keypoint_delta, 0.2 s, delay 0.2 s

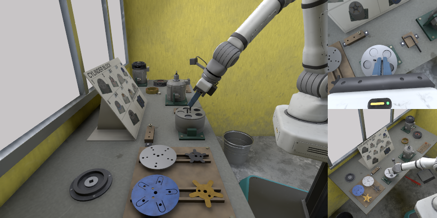R 111 260 649, -45 87 21, 42 -1 91, 4. Base. Camera 369, 0 40 92, 100 1 0

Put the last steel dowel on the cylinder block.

R500508500503500503499500495 B500500500
